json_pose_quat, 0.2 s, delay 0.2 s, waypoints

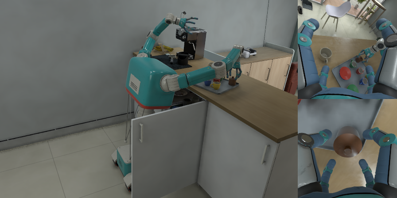R 613 -255 924, -1 0 -100, 97 -24 -1, 73, tips 0 -43 123, 43 0 123, 0 43 123, -43 0 123. L 491 162 1240, 84 -48 -24, 10 -31 95, 120, tips 0 67 123, 66 0 123, 0 -66 123, -67 0 123. Base. Camera -784 -1697 1618, 39 82 -43, 91 -42 3
{"right": {"position": [0.613, -0.255, 0.924], "rotation": [0.003, -0.788, -0.615, 0.001], "gripper": 0.073, "thumb": [0.000, -0.043, 0.123], "index": [0.043, 0.000, 0.123], "middle": [0.000, 0.043, 0.123], "ring": [-0.043, 0.000, 0.123]}, "left": {"position": [0.491, 0.162, 1.240], "rotation": [0.494, 0.722, 0.317, 0.366], "gripper": 0.120, "thumb": [0.000, 0.067, 0.123], "index": [0.066, 0.000, 0.123], "middle": [0.000, -0.066, 0.123], "ring": [-0.067, 0.000, 0.123]}, "base": [0.000, 0.000, 0.000]}

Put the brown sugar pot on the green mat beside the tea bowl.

{"right": {"position": [0.614, -0.255, 0.922], "middle": [0.000, 0.044, 0.123], "ring": [-0.044, 0.000, 0.123]}, "left": {"rotation": [0.493, 0.722, 0.317, 0.367], "gripper": 0.119, "index": [0.067, 0.000, 0.123], "middle": [0.000, -0.067, 0.123], "ring": [-0.066, 0.000, 0.123]}}
